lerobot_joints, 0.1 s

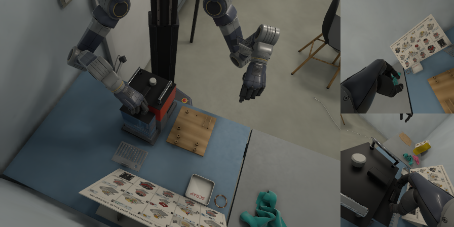R joints 58 46 -66 111 68 -88 -26, 423 -147 243, 1 -1 -100, 47 88 0, 51, tips 15 14 124, 24 79 125, 6 82 125, -10 40 66, -21 39 59. L joints 60 40 -34 121 54 -96 -8, 457 272 345, 25 -9 -96, -91 33 -26, 6, tips 15 -32 124, 16 -62 126, 7 -44 74, -10 -40 66, -21 -39 59. Torso joints 655. Base. Camera 908 -66 1068, -48 7 -88, 7 100 4
{"right_j1.pos": 57.9, "right_j2.pos": 46.0, "right_j3.pos": -65.8, "right_j4.pos": 111.5, "right_j5.pos": 67.6, "right_j6.pos": -88.5, "right_j7.pos": -25.8, "right_grip.pos": 53, "right_thumb_x.pos": 15.3, "right_thumb_y.pos": 14.3, "right_thumb_z.pos": 124.4, "right_index_x.pos": 23.7, "right_index_y.pos": 79.3, "right_index_z.pos": 125.3, "right_middle_x.pos": 6.1, "right_middle_y.pos": 81.6, "right_middle_z.pos": 125.2, "right_ring_x.pos": -9.8, "right_ring_y.pos": 40.2, "right_ring_z.pos": 65.7, "right_little_x.pos": -21.3, "right_little_y.pos": 39.0, "right_little_z.pos": 59.3, "left_j1.pos": 59.7, "left_j2.pos": 39.6, "left_j3.pos": -34.3, "left_j4.pos": 120.5, "left_j5.pos": 53.9, "left_j6.pos": -96.1, "left_j7.pos": -7.5, "left_grip.pos": 6, "left_thumb_x.pos": 15.5, "left_thumb_y.pos": -31.5, "left_thumb_z.pos": 124.4, "left_index_x.pos": 15.7, "left_index_y.pos": -61.7, "left_index_z.pos": 125.6, "left_middle_x.pos": 6.6, "left_middle_y.pos": -43.8, "left_middle_z.pos": 74.2, "left_ring_x.pos": -9.8, "left_ring_y.pos": -40.2, "left_ring_z.pos": 65.8, "left_little_x.pos": -21.2, "left_little_y.pos": -39.4, "left_little_z.pos": 59.1, "t1.pos": 655.3, "forward.pos": 0.0, "left.pos": 0.0, "turn_left.pos": 0.0}

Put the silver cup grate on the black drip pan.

{"right_j1.pos": 57.0, "right_j2.pos": 47.7, "right_j3.pos": -64.8, "right_j4.pos": 111.7, "right_j5.pos": 69.0, "right_j6.pos": -89.0, "right_j7.pos": -24.4, "right_grip.pos": 41, "right_thumb_x.pos": 15.3, "right_thumb_y.pos": 20.6, "right_thumb_z.pos": 123.9, "right_index_x.pos": 23.6, "right_index_y.pos": 75.9, "right_index_z.pos": 125.2, "right_middle_x.pos": 6.1, "right_middle_y.pos": 78.8, "right_middle_z.pos": 125.1, "right_ring_x.pos": -9.9, "right_ring_y.pos": 40.2, "right_ring_z.pos": 65.6, "right_little_x.pos": -20.9, "right_little_y.pos": 39.3, "right_little_z.pos": 59.6, "left_j1.pos": 59.8, "left_j2.pos": 39.5, "left_j3.pos": -34.3, "left_j4.pos": 120.6, "left_j5.pos": 53.9, "left_j6.pos": -96.0, "left_j7.pos": -7.6, "left_grip.pos": 6, "left_thumb_x.pos": 15.3, "left_thumb_y.pos": -31.6, "left_thumb_z.pos": 124.4, "left_index_x.pos": 15.7, "left_index_y.pos": -61.7, "left_index_z.pos": 125.6, "left_middle_x.pos": 6.5, "left_middle_y.pos": -43.9, "left_middle_z.pos": 74.2, "left_ring_x.pos": -9.9, "left_ring_y.pos": -40.2, "left_ring_z.pos": 65.8, "left_little_x.pos": -21.0, "left_little_y.pos": -39.3, "left_little_z.pos": 59.1, "t1.pos": 655.8, "forward.pos": -0.1, "left.pos": 0.0, "turn_left.pos": 0.0}
